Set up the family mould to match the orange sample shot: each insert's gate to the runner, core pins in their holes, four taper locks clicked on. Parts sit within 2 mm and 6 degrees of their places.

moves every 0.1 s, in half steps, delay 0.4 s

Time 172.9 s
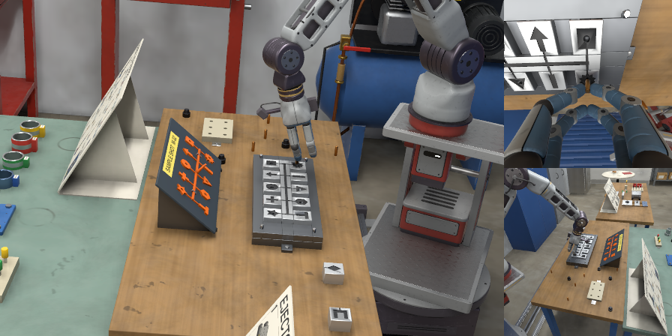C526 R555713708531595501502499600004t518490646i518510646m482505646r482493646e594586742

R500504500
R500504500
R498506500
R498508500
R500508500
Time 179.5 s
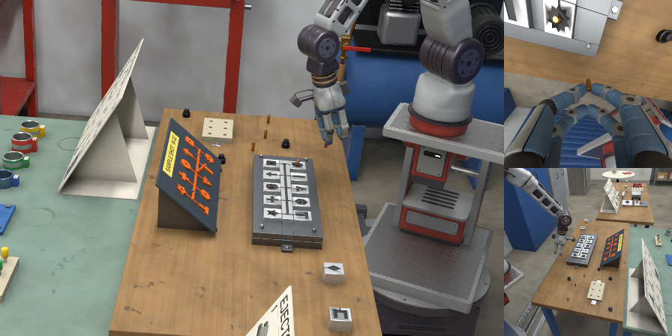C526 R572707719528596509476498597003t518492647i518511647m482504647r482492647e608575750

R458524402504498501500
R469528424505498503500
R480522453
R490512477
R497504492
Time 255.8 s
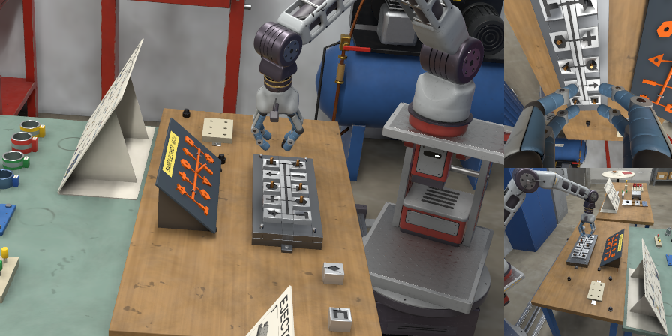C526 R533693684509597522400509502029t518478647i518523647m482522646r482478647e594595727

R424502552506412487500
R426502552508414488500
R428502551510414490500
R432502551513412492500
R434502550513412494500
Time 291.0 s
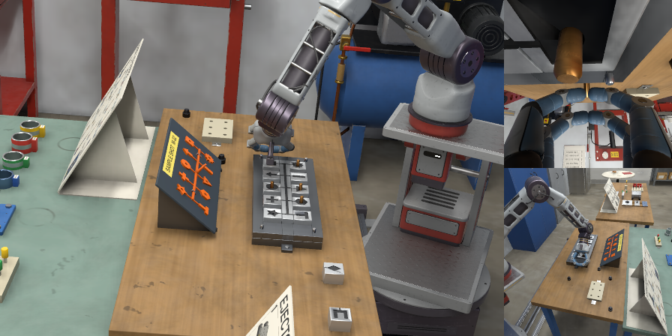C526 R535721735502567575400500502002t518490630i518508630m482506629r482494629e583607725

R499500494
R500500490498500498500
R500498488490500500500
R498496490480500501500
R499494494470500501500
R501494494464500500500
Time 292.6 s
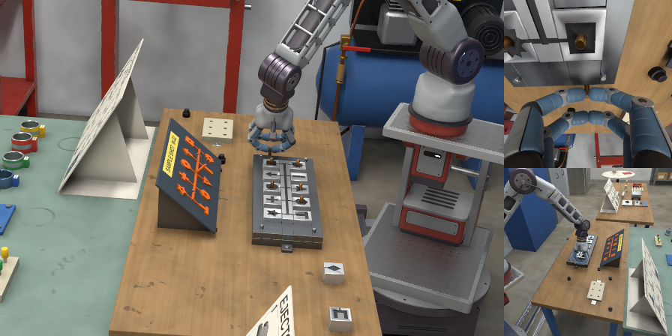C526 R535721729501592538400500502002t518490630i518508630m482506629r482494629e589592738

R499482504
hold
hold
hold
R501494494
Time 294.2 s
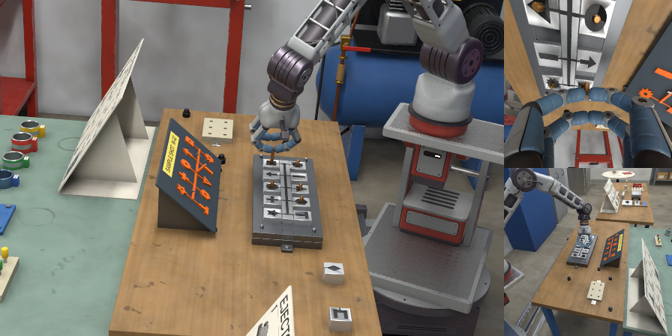C526 R534707698493592538402500481002t518490630i518508630m482506629r482494629e595593728

R497528389502478502500
R497526415500482502500t500504497i500495498
R497520448
R497510474500494502500
R498504490
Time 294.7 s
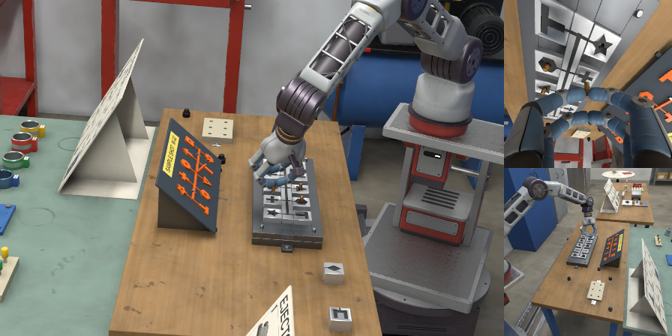C526 R532711662484591537409501458002t518490630i518508630m482506629r482494629e596611708

hold
hold
hold
R500500500
hold
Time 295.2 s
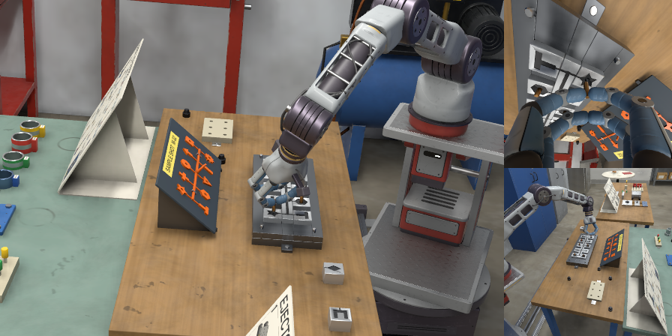C526 R532715652480591537412500452002t518490630i518509631m482506629r482494629e596622700

hold
R500500500498500502500
R500500498499498506500
R500500498499496508500
R500500498499496508500
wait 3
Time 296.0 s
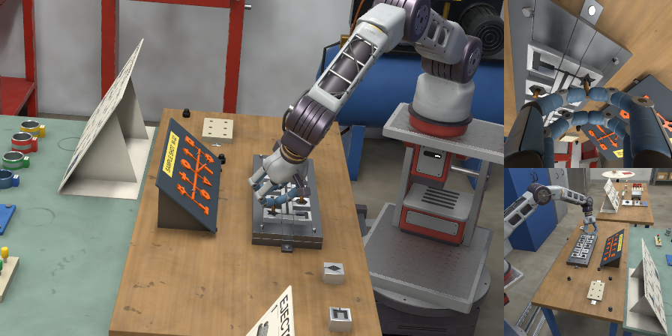C526 R532715652477591536413497451002t518490630i518509631m482506629r482494629e597621700

hold
hold
hold
R498500500
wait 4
R502502498500498502500t500503498
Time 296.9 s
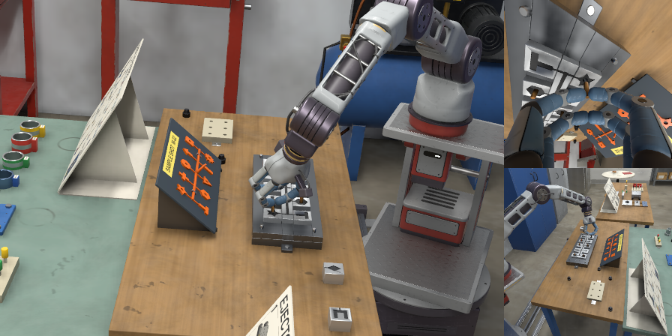C526 R531714651474590535414495450002t518490630i518509631m482506629r482494629e598619700

R504504497
R502504500
hold
R498502502
R498504502
hold
R500502502
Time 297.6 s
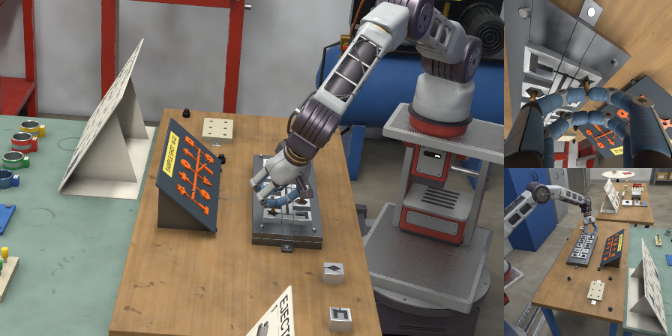C526 R532715651473590535414494449002t518490630i518508631m482506629r482494629e598619700

R500502500
R500506500
R500508500
R500508500
R500508498
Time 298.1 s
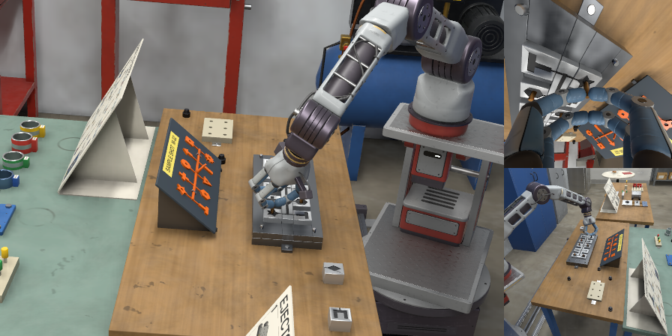C526 R531716652473590535414494449002t518490630i518508631m482506629r482494629e598619700

R500510498
R500510500
hold
R500498500
hold
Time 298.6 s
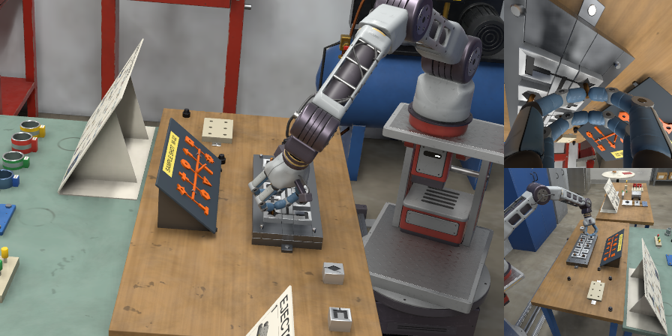C526 R531718652473590535414494449002t518490630i518508631m482506629r482494629e598620700

hold
hold
Rt500503499i500494496
hold
hold
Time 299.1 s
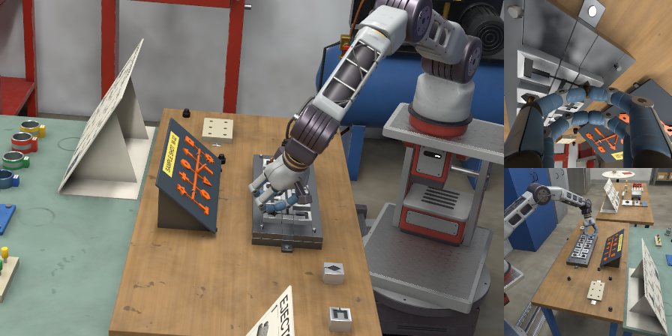C526 R531718652473590535414494449002t518490630i518508631m482506629r482494629e598621699

hold
R500502500
hold
hold
R498502500
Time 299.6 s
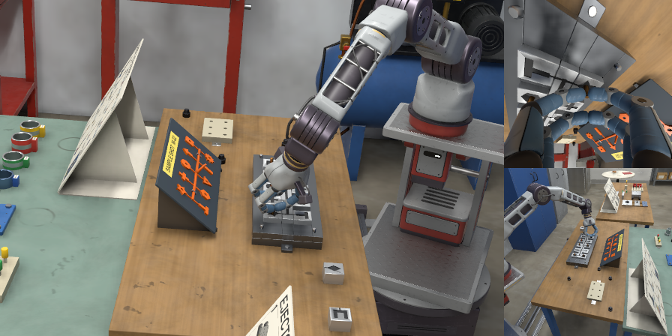C526 R531718652473590535414494449002t518490630i518508631m482506629r482494629e598621699

hold
R500502500
hold
hold
Ri500496498
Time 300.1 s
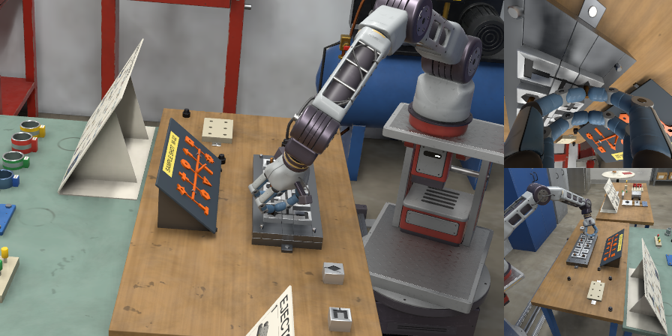C526 R531719652473590535414494449002t518490630i518508631m482506629r482494629e598621699

Rt500501499i500498499m500499499r500501499
R500498500t500499500i500501500m500501500r500499500
hold
Rt500499500m500501500r500499500
Rt500497500i500505500m500505500r500495500
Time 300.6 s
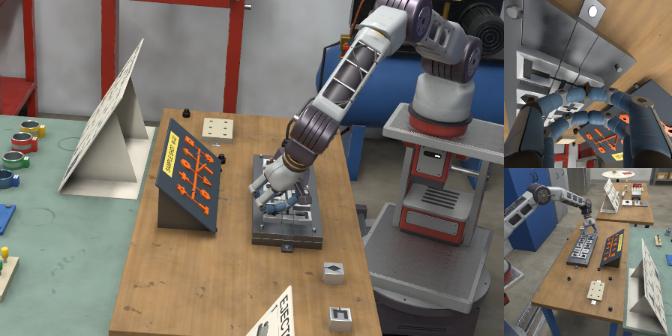C526 R531719652473590535414494449002t518490631i518508630m482506629r482494629e598621699

R500494500t500494500i500508500m500509501r500492501
R500484500t500491501i500510500m500511501r500489501
R500468500t500493500i500508500m500509500
R500458500m500505500r500494500
R500464500t500499499m500503500
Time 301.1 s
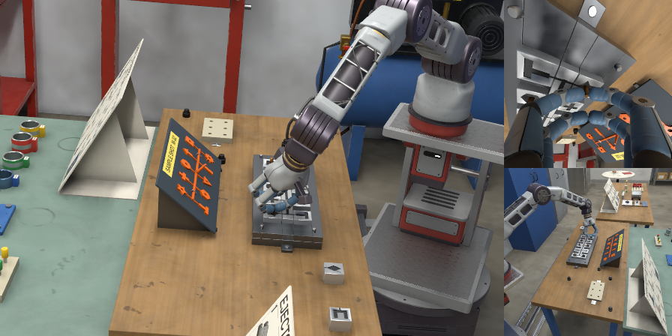C526 R531719652473590535414494449005t518488631i518510630m482508630r482491630e598621699

R500480500r500499500
hold
hold
hold
hold
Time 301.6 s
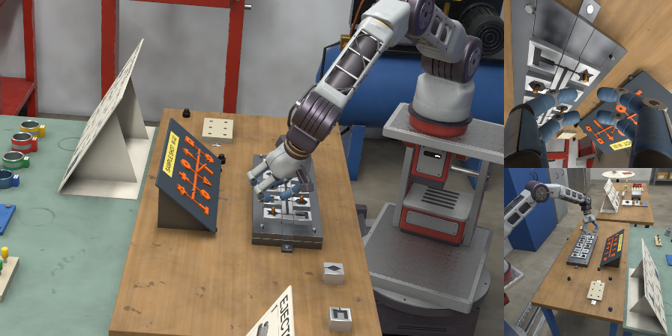C526 R531711652473590535414494449025t518479631i518520630m482520630r482480630e599617701

hold
Rt500498503i500502503m500502503r500498503
Rt500489511i500513511m500513511r500487511
Rt500471516i500533517m500532517r500468517
Rt500456513i500541513m500540513r500459513
Rt500463505i500535505m500535505r500465505
Rt500477499i500523499m500523499r500476499
Ri500512498m500512498
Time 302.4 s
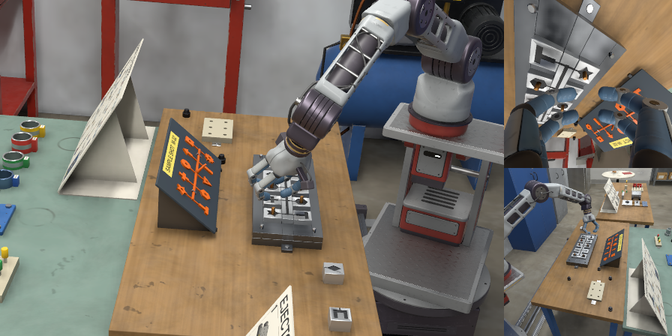C526 R531710652473590535414494449033t518475635i518524635m482525635r482476635e599617701

hold
hold
R498498500t500508500i500496500m500496500r500504500
R499494504500502500500t500512500i500493500m500493500r500507500
R495490517498508498500t500512500i500490500m500490500r500510500
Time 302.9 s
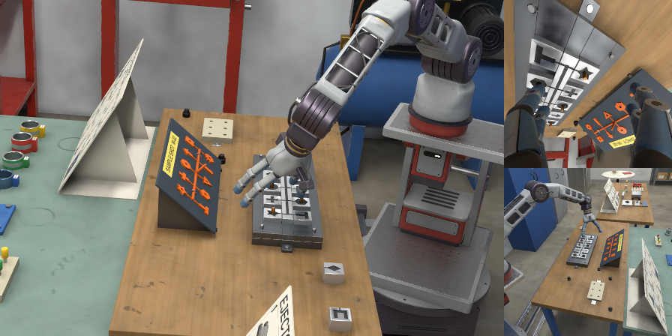C526 R531710652473590535414494449126t518427647i518572647m482572647r482427647e599617701

R488486537495516497500t500508500i500490500m500490500r500510500
R477490567491530495500t500505500i500490500m500490500r500510500
R469496593486544492500t500504500i500490500m500490500r500510500
R463498614483554493500t500504500i500489500m500489500r500510500
R461500625481560493500t500505500i500489500m500489500r500510500
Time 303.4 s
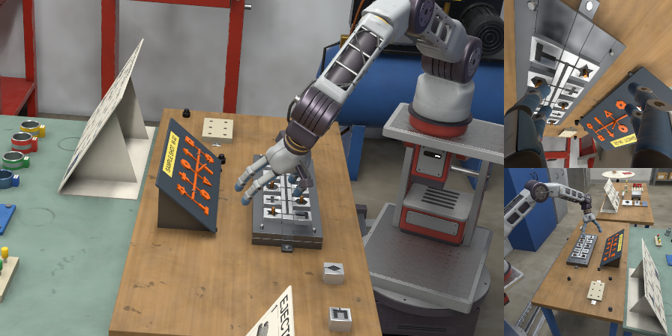C526 R531709653474590535413494451112t518438647i518566647m482566647r482433647e598616702

R462502629479562496500t500506500i500489500m500489500r500510500
R462506629479562498500t500507500i500489500m500489500r500511500
R464514628478562500500t500508500i500488500m500488500r500511500
R463522626478562502500t500508500i500488500m500488500r500511500
R464530622481560505500t500508500i500489500m500490500r500511500
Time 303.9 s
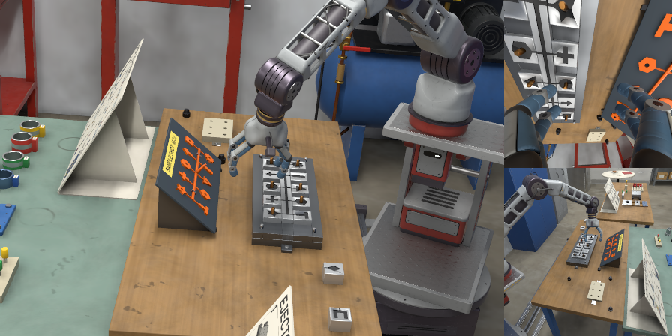C526 R523708678493595530401495491087t518446647i518550647m482549647r482449647e590606718

R466536618483556507500t500508500i500495500m500495500r500505500
R471536599485548509500t500509500i500496500m500496500r500505500
R477530575489538508500t500510500m500498500
R488520545493524505500t500503500i500494499m500494499r500507499
R494510523496512503500t500501500i500499500m500499500r500502500
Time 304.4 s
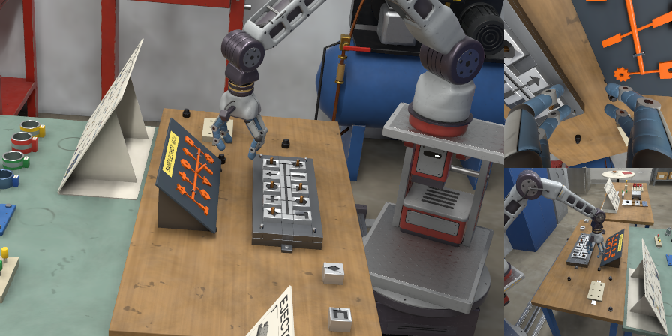C526 R514713711504599510412498548058t518458647i518533647m482533647r482465647e582597741

R499504508t500501500r500501500
R498502502t500503500i500502500m500502500r500499500
hold
hold
hold
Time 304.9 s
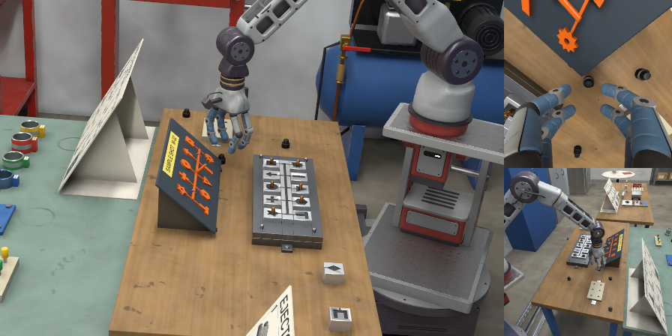C526 R508719728500600500430500572043t518468647i518527646m482527646r482472647e578596752

R500512502t500504500i500496500m500496500r500504500
R502524502t500506500i500495500m500495500r500505500
R502530502t500506500i500495500m500495500r500505500
R500526502t500506500i500495500m500495500r500505500
R498520502t500506500i500495500m500495500r500505500
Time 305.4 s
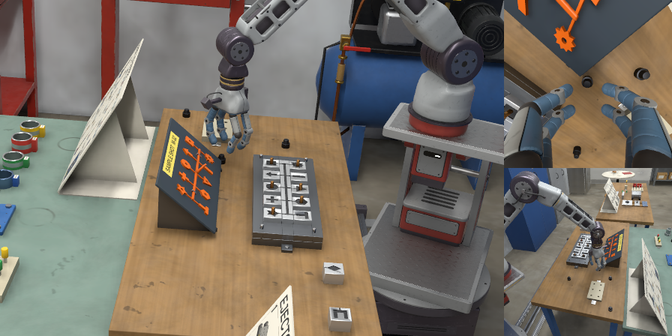C526 R508720729500600500431500572042t518471647i518529647m482529647r482471647e578596752

R500514500t500506500i500495500m500495500r500505500
Rt500506500i500495500m500495500r500505500
R500502500t500506500i500495500m500495500r500505500
Rt500506500i500495500m500495500r500505500
Rt500506500i500495500m500495500r500506500
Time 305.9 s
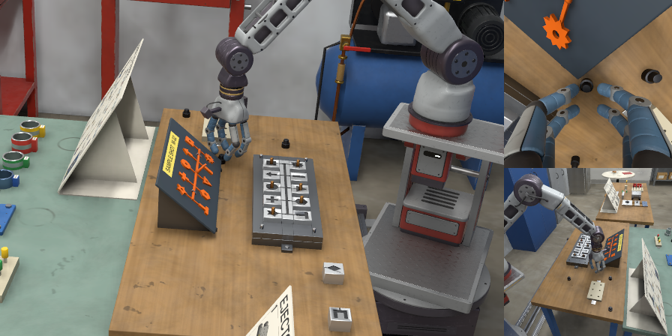C526 R508726729500600500430500572024t518481647i518521647m482521647r482479647e575599751

Rt500502499i500495500m500495500r500506500
Ri500500499m500495500r500506500
Ri500500499m500495500r500506500
Rm500495500r500506500
Rt500501500m500495500
